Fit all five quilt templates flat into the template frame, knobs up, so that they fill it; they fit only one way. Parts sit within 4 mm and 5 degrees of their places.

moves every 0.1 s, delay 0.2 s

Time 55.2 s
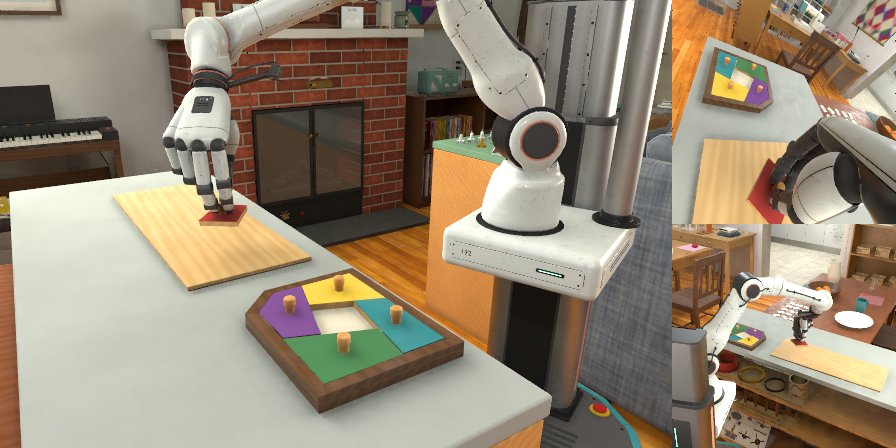C520 R452568470503600506497506400004t522553677i534579678m509578679r486561580l469560572e544472504

R531499457500492498500
R530499457500492498500
R530499457500493498500
R531499457500493498500
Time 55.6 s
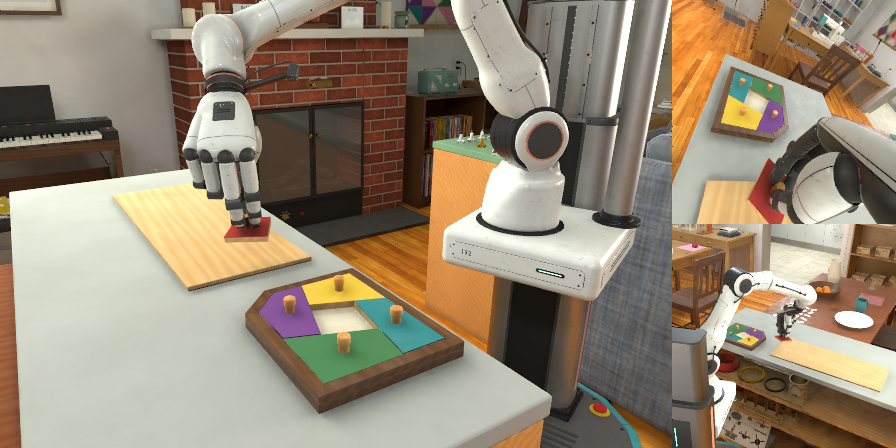C520 R466569451504600508510507401004t522553677i534579678m509578679r486561580l469560572e551468498

R532499457500492498500
R531499457500492498500
R531499457499493498500
R531500457499493498500
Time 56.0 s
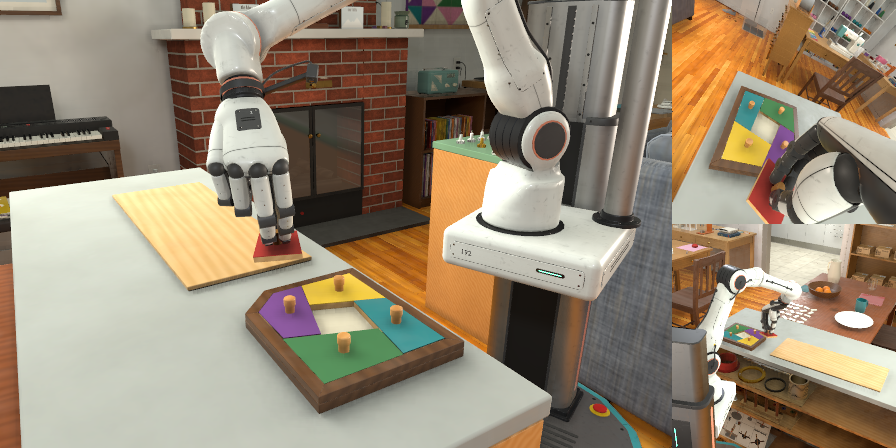C520 R480569433505599510522509403004t522553677i534579678m509578679r486561580l469560572e555467492

R530500458500493498500
R530501458500492498500t499509498m500495498
R527504463499493498500t499507498i499496499
R523509468499495498500t499509497
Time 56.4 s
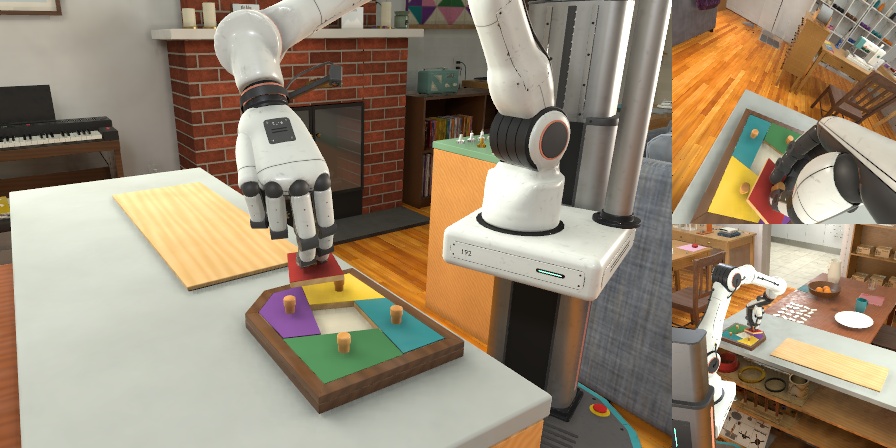C520 R494569414507599512533509406004t522553677i534579678m509578679r486561580l469560572e558467485

R516513478499497499500t500510497i499495499m500494497
R509514489499498500500
R503510497
R501505500t499509497m499495497
